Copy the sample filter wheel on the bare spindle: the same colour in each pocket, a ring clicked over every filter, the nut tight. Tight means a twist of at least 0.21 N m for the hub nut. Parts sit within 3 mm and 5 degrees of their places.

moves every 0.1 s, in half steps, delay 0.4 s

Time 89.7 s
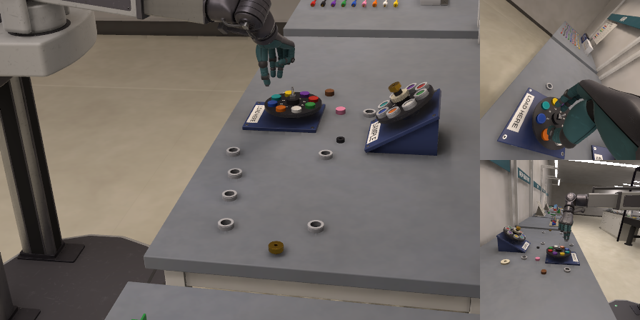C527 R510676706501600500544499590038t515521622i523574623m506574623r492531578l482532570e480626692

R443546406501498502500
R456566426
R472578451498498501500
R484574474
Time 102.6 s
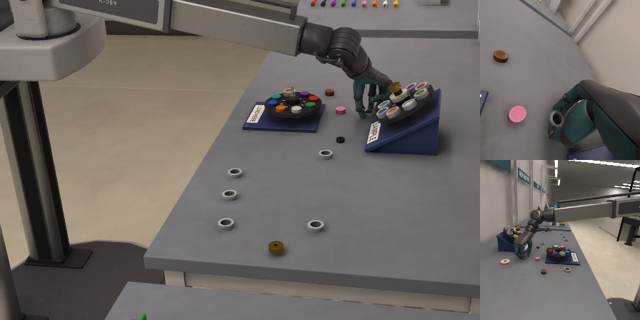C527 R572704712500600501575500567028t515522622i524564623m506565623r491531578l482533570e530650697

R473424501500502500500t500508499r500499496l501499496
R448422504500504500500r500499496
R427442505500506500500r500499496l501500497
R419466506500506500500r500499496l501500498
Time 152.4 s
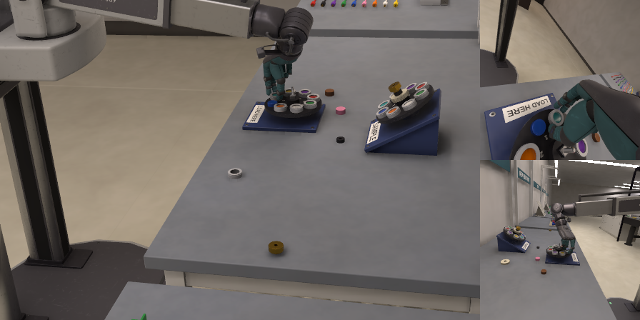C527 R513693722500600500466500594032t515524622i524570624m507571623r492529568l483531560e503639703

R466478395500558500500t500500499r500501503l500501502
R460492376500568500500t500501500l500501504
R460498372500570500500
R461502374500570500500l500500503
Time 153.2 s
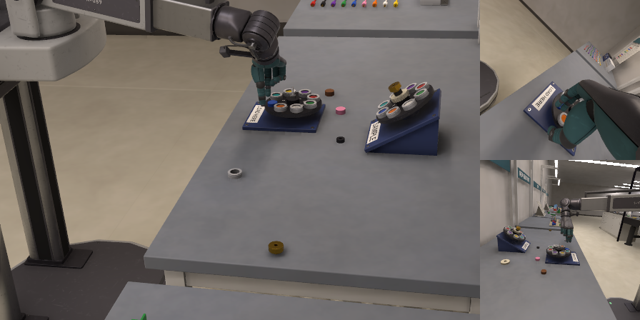C527 R505685694500600501519499598039t515521622i523575623m507575623r491531578l482532569e482632678

R463510379498568501500
R468526394496560501500
R475542413496550501500
R483552442498532501500
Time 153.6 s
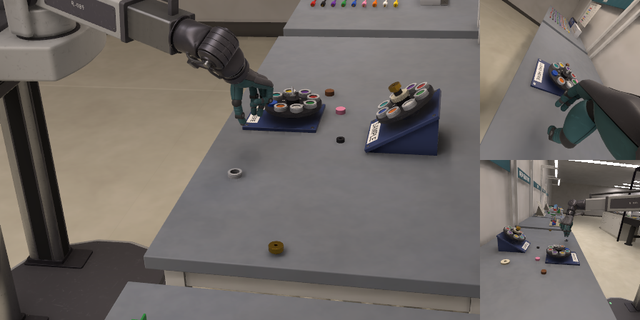C527 R496685668500600501565499576039t515521622i523575623m507575623r491531578l482532570e462633660

R491554469498518501500
R498536488
hold
hold
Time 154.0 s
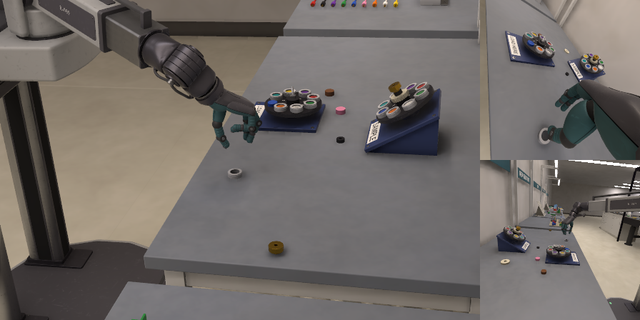C527 R489690645500600501592500540039t515521622i523575623m507575623r491531578l482532570e449636649

hold
R502500499
R502502499
R500512500
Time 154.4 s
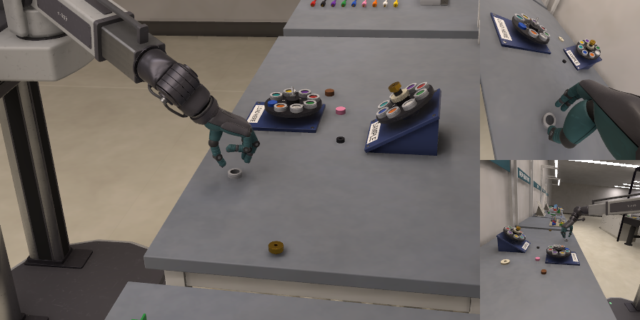C527 R487697641500600501595500533039t515521622i523575623m507575623r491531578l482532570e447642647

R499522503
R501526502
R501526502
R502520499
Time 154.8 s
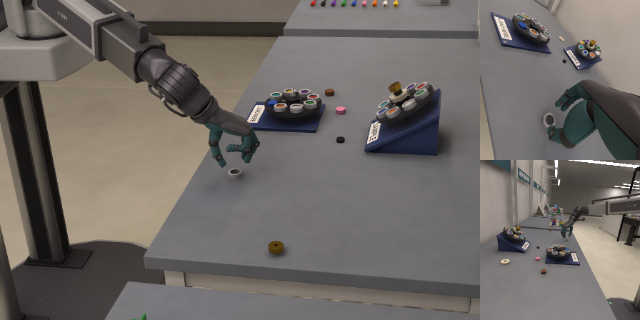C527 R487697641500600500594500533039t515521622i523575623m507575623r491531578l482532570e447642647

R502514499
R502508499
hold
hold
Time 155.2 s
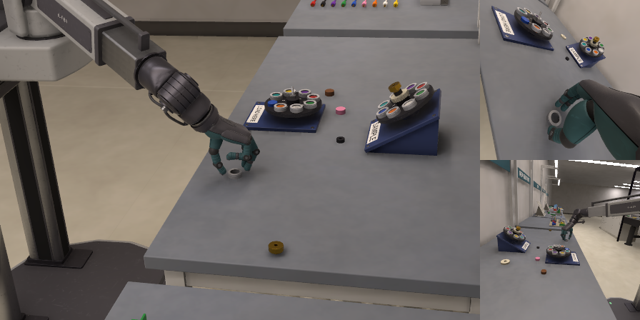C527 R487703641500600500594500533039t515521622i523575623m507575623r491531578l482532570e447647647

Rt500502500i500498500m500499500
Rt500505500i500495500m500496500
Rt500505500m500496500
Rt500505500i500495500m500496500
Rt500505500i500495500m500496500
Rt500505500i500495500m500496500
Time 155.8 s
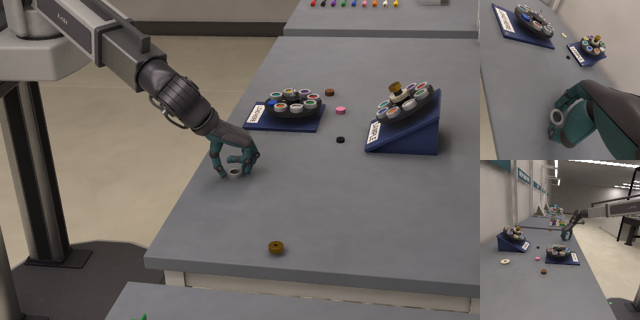C527 R487704641500600500594500533037t515522622i523574623m507574623r491531578l482532570e447648647

Rt500500499i500499500m500498500
Rt501506498i500497499r500500498l500500499
R500496500t501508497i500496499m500498499r500499496l501499497
R500470500l501499496
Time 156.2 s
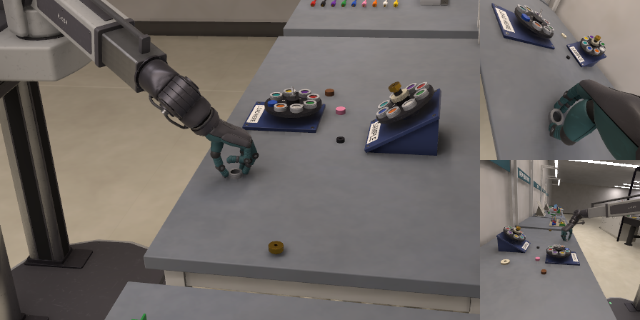C527 R487704641500600500594500533028t515527623i524569623m507570623r491531578l482532570e447648647

R504442505r500499496l501499496
R513422529m499497499r500499496l501499496
R522420560500502500500t501506499i499495499r500499496l501500497
R533442590r500499496l501500497
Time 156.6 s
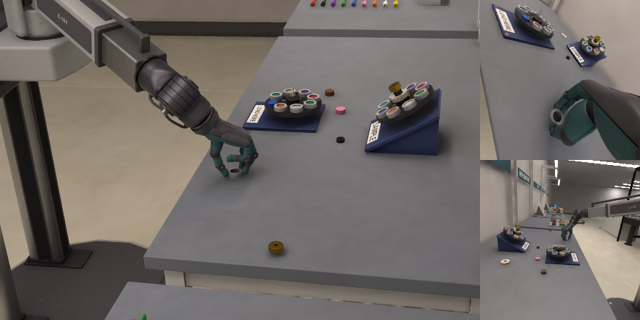C527 R487703641500600500594500533026t515527622i524568623m507569623r491531576l482532568e447648647

R539468609500502500500m500497499r500499496
R542488617500502500500
R543498620
R543502620502502499500
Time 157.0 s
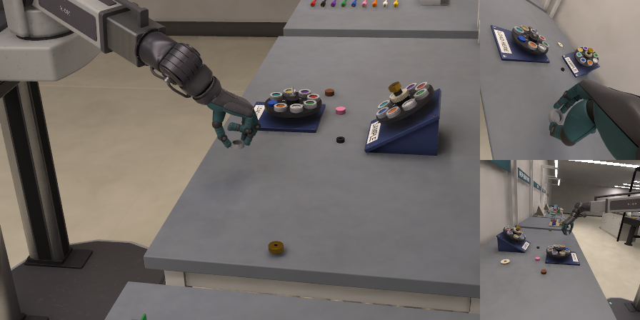C527 R490687650500600500595500532026t515527622i524568623m506569623r492530572l483531563e448636653

R543500619i499497500r500500498
R543500619501502497500
R542502617499504498500
R535508604
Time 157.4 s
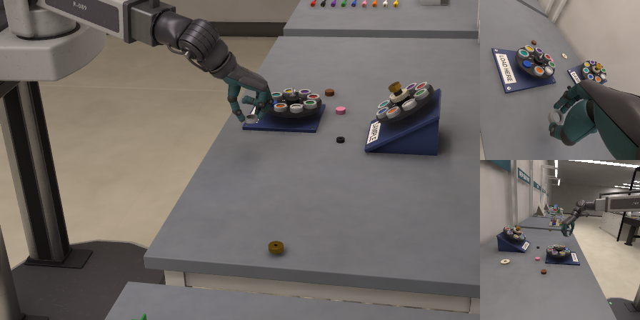C527 R499685675499600500595501531026t515527622i524567623m506569622r492529570l483531561e453632675

R531514591
R523524564
R517530541
R509522518502500499500
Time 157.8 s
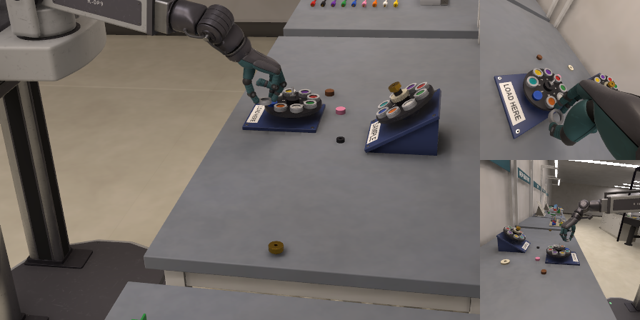C527 R507685699500600499596501529026t515527622i523568623m506569622r492529569l483531561e459631696

hold
hold
hold
R499500498
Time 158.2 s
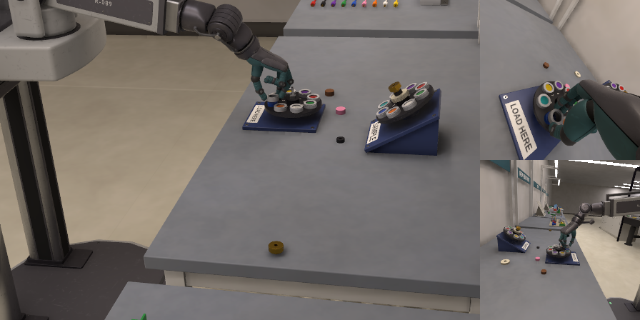C527 R511690712500600499596500528026t515527622i523568623m506569622r492529569l483531561e463635708

R497502499
R497506499
R500508500
R502508499
R502508499
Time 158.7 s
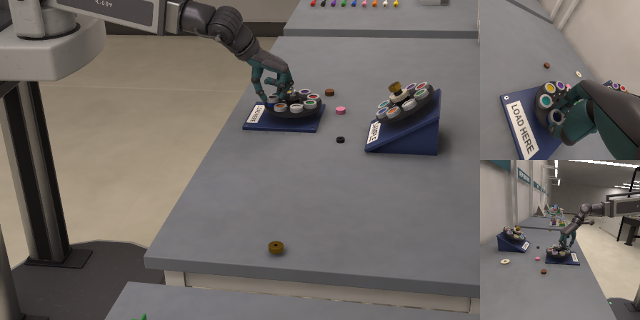C527 R511690712500600500596500528026t515527622i523568623m506569622r492529569l483531561e463636709

hold
hold
Ri500495499m500498500r500500498
hold
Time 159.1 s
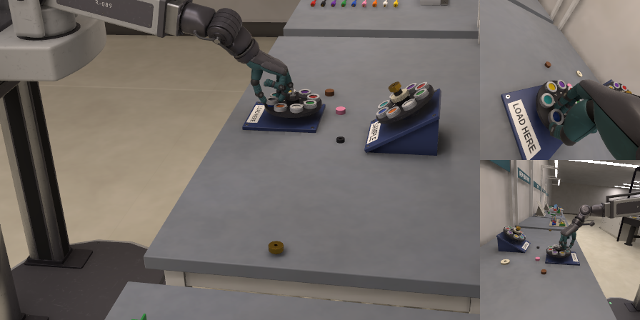C527 R511692712500600500596500528026t515527622i523568623m506569622r492529569l483531561e462637709

Rt500505499i500496500m500499500
R501502497t500502500i499499500r500500499
Rt500499500i499501500m500500499r500500501
R502502499500498500500m500501500
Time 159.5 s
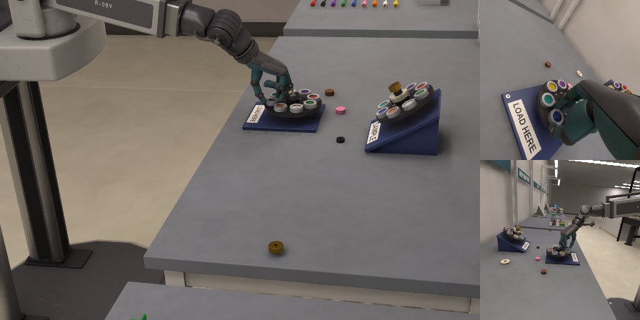C527 R511692712500600500596500528026t515527622i524568623m506569623r492529569l483531561e462637709

R502502499t500499500i500501500
R502502499501498502500t500499500i500502500m500502500r500500499
R501502497501498502500t500497500i500504500m500504500r500500499
R501500497t500495500i500506500m500508500r500500502l500500502
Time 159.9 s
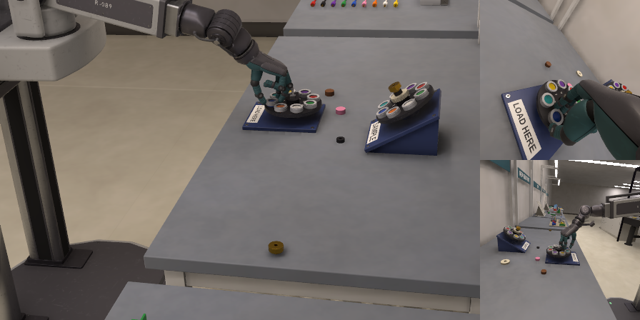C527 R511692712500600500596500529028t515526622i523569624m506569623r492529570l483531561e462637709

R502498499500498500500i500504499m500509500r499501503l500500504
R502490499m500509500l500500505
R501484497m500508500r499501503l500500504
R501482497r500501503
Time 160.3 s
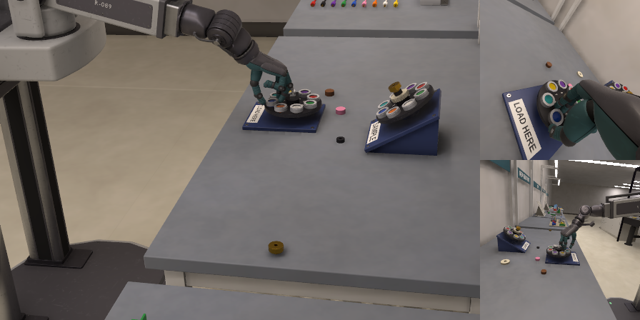C527 R510692712500600500595500530032t514524622i523572624m506571623r492529570l483531562e462638708

R499484498m500501500r500501503l500501502
R499490498m500496500r500501503l500501502
Rm500494500l500501502
Rl500501502
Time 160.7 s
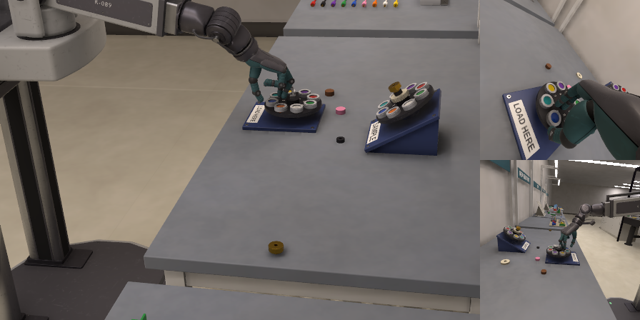C527 R510690712501600500595499531042t514521622i523575623m506580623r491530575l483530566e462636708

Rm500497500l500501503
Rt501502499i500499500m500500501l500501502
Rt501506499i500496500m500497500
Rt500509500i500492500m500493500
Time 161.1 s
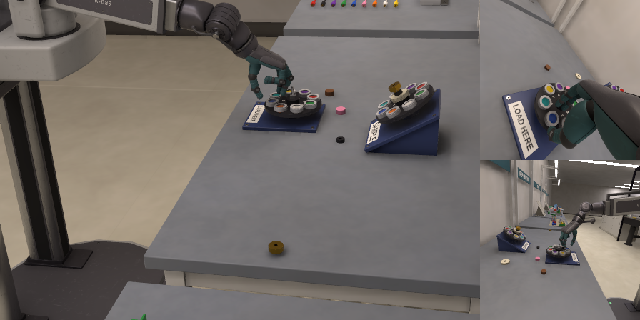C527 R510688712501600500595500531040t514520622i523575623m506576622r491531578l482531568e462634708

Rt500511500i500490500m500490500
Rt500510500i500489499m500489500
Rt500503499i500498500m500498500r500500499
Rt501513495i499494498m500493497r500499496l501500498
Rt500500501i500500501m500498500r500500499l500500501
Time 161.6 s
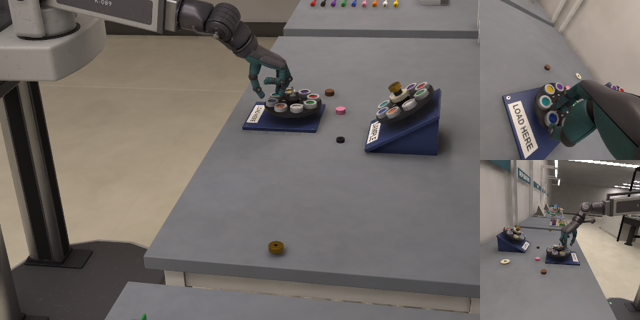C527 R510688712501600500595500531028t515527622i523569623m506570623r491531579l482532570e462634708

Rt500500501i501499500m500497500
hold
Rt501506498i500498500m500497499r500500499l501500500
Rt502517493i498493498m500492497r500499496l501500497
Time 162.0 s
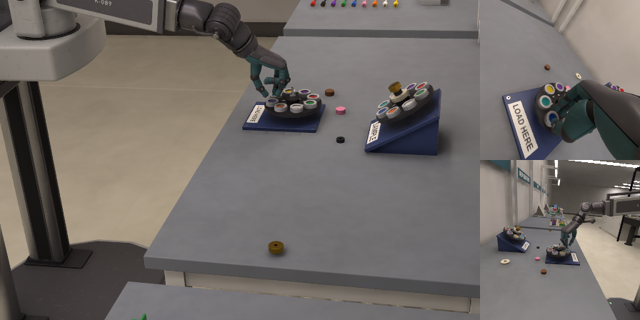C527 R510688712501600500595500531009t515538620i523561622m506562622r491531577l482532569e462634708

Rt500498501i500501500m500500501r500500499l500501500
Rt499497501i500502500m500501501
R502502499t500502500i500499500m500499500r500499498l501500499
R502510499t499495502i500500501m500502501r500500501l500500501
R501518497
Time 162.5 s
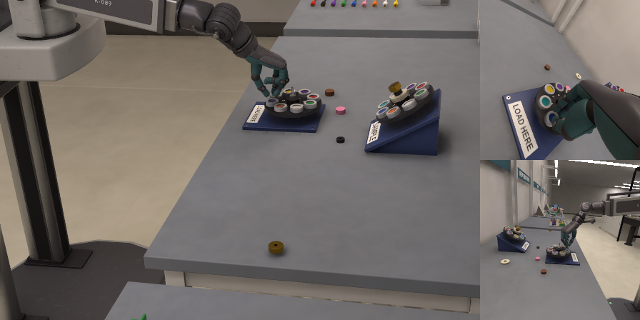C527 R510688712501600500595500531002t516542619i523559622m506558621r491531577l482532569e462634708

R501520497
R501520497
R500520500l501500501
R500524500t501499500
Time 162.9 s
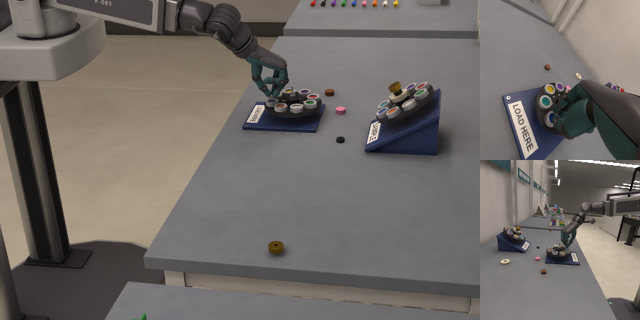C527 R510689712501600500595499531001t516542620i523559622m506557622r491531576l482532568e462635708

hold
R499520498501500504500i501500500m501503502
R499502498m501504503
R501486496
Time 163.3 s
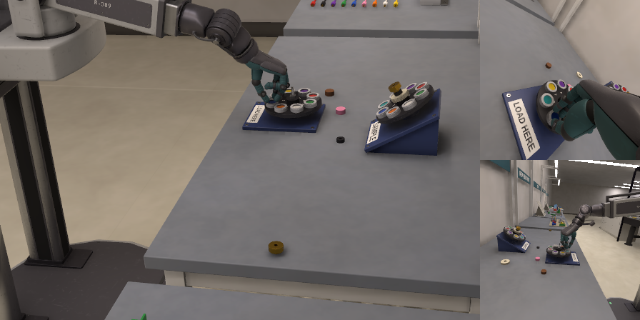C527 R510691712501600500595499531009t514535622i523560622m506559622r491532578l482532570e462637708

R508480482
R518482468
R524494460m500499499
R524502460
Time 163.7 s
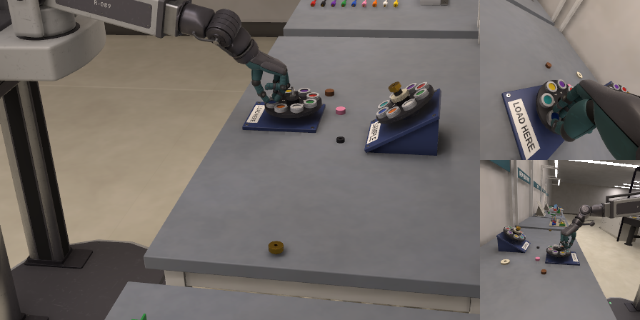C527 R510691712501600500595499531010t515535622i524560622m506559622r491532579l482532570e462637708

R514508474
R505514490
R502518499
R502520499
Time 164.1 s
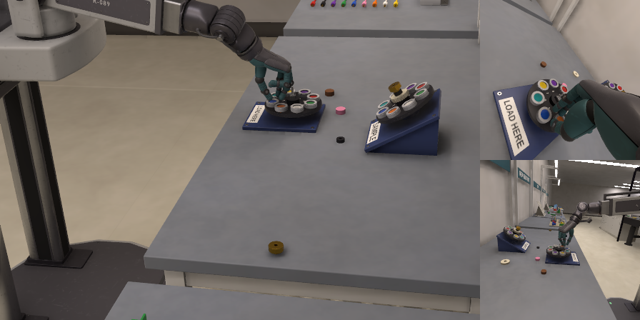C527 R513688706500600500595500531012t515534622i524560622m507562624r491532579l482532570e465635703

R500520500
R499524498
Ri499501500m500501501
R499520498t500501500
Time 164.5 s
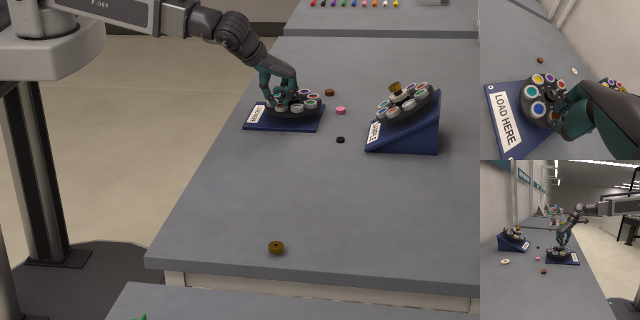C527 R515691703500600500595500531011t515534622i524560622m507560622r491532579l482532570e467637700

R499504498m500502502
R503486497t500502499i500504501
R519480493t501506498i499500500m500499500r500499498l500500499
R535484490t500499500i500499500m500501500r500500499l500501500
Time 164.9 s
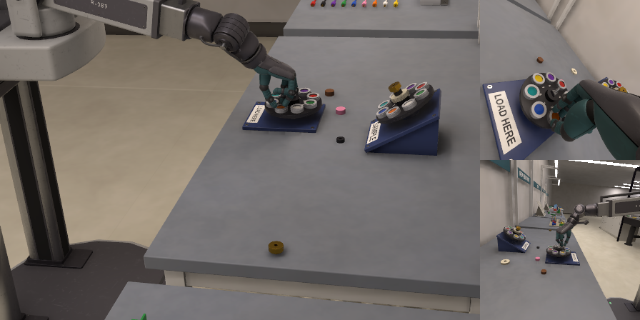C527 R515691703502600501595498530010t515534622i524559622m506559622r491532579l482532570e467638700

R547494487t500498501m500500499l500500501
R545502488m500501500
R529510492t500499500
R509514497
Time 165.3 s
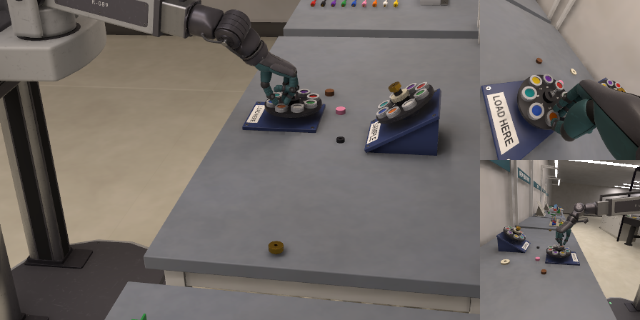C527 R516689703500600500595499531010t515536621i523562623m506560623r491531578l482532570e468635700

R499518498
R499518498
R501520497
R501524497
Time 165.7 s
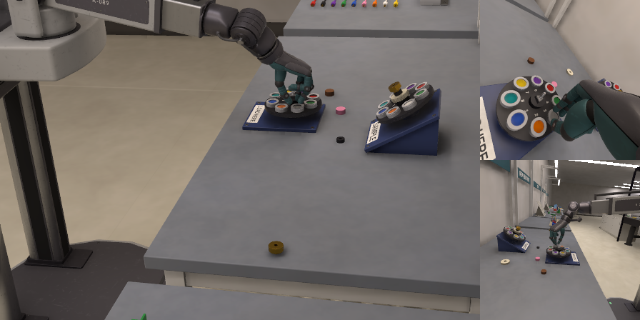C527 R525689701500600500595500531011t515535622i523560622m506561623r491532578l482532571e477636697

R499522498i501501500m500501501
R499520498
R499504498
R502486499m500502502
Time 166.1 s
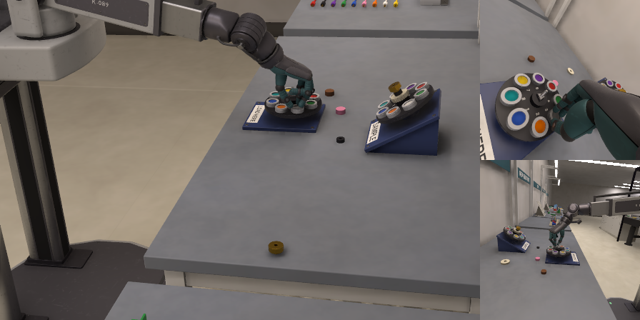C527 R525691701501600500595499531010t515535622i523560622m506560622r491532578l482532571e477638697

R516480509t500503499i500501500m500501500l501500500
R532482518t501508498i499498500m500497499r500499497l501500497
R542494521t500500501i499500500m500499500r500499500l500501500
R541502519t500497501
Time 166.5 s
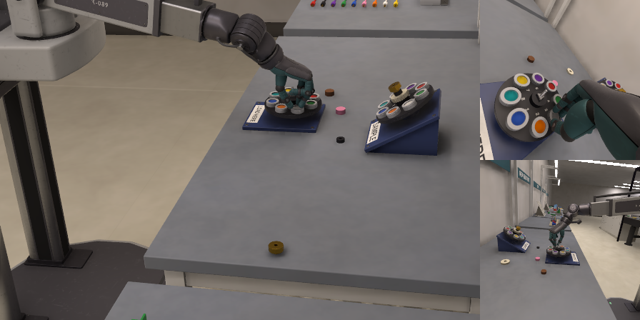C527 R525691700501600501595499530010t515535622i524560622m506560622r491532578l482532571e476638697

R526502512i500501500r500500501
Rm500501500
hold
hold
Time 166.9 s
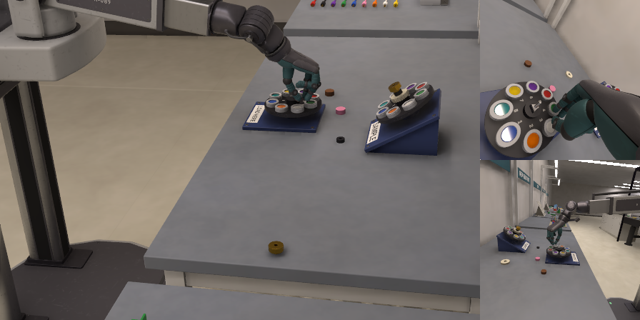C527 R530688704500600500595500531005t516539621i523560622m506559622r492531577l482532569e482635700

R503508501
R506516504
R503520503
R502520499
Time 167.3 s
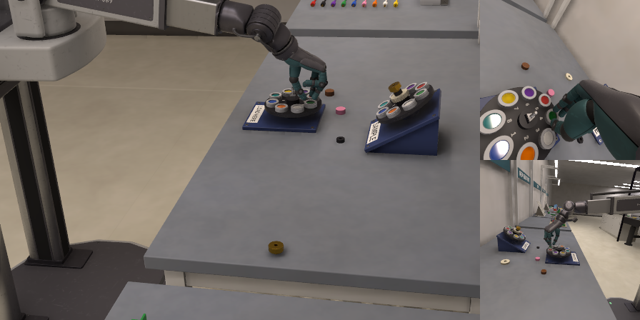C527 R533688705500600500595500531011t515535622i523560622m506560623r492531578l481533570e485635701

R499520498
R500524500
R500522500
R500520500t500501500i501500500m500501501
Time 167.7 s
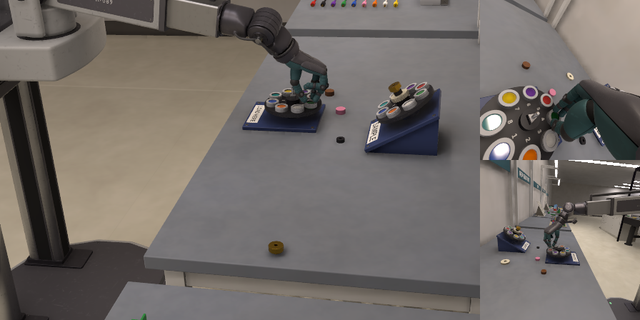C527 R534691706500600500595500531011t515534622i523560622m506560623r492531578l481533570e485637701

R500502500
R501486502t500501501
R506480517
R510482535m500501501
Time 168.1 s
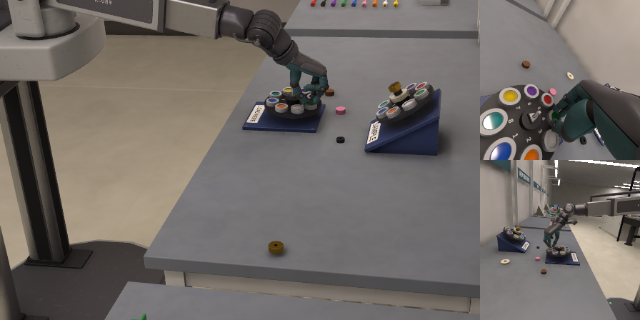C527 R534691706501600500595499530011t515534622i523560622m506560622r492531578l481533570e485638701

R512494545
R510502541
R507508525t500499499m500499499
R503514509
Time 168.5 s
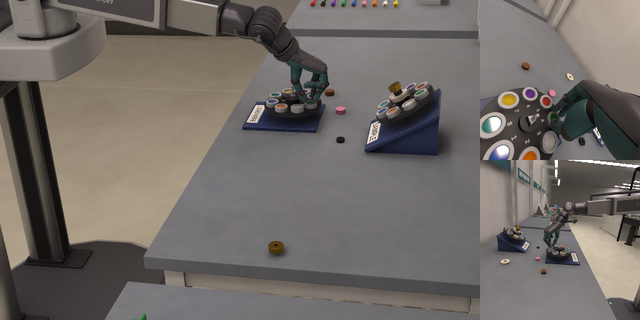C527 R534689707500600500595500531010t515535622i524560622m506560623r492531578l481533570e485636703

R500518500
R501520497
R501520497
R501524497m500501501
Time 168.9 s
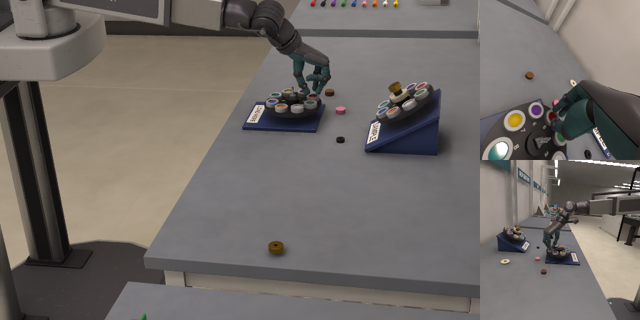C527 R536689715500600500595500531010t515535622i524560622m506561623r492531578l481533570e487636709

Ri499499500m500502501
R499520498t501504499i499497499m500499500r500500498l501499499
R499504498t501509497i499495498m500497499r500499496l501499497
R498486501t502514495i499492498m500494498r500499496l502499496
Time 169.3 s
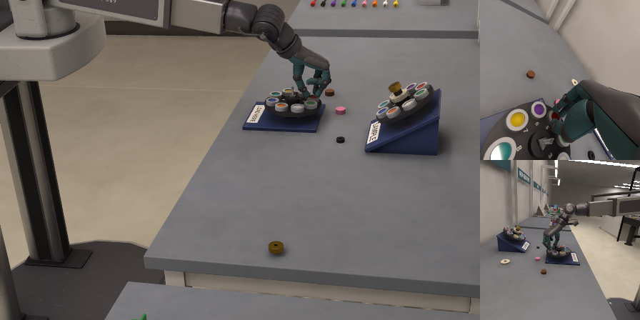C527 R536691716501600500595499530011t515534621i524560622m506560622r492531578l481533570e487638710

R491478516t502519493i499491498m500491497r500499496l502499496
R483480530t502516493r500499496l502500496
R477494538t499490504i501506501m500506503r500501503l500500504
R477502536r500501503l500500504
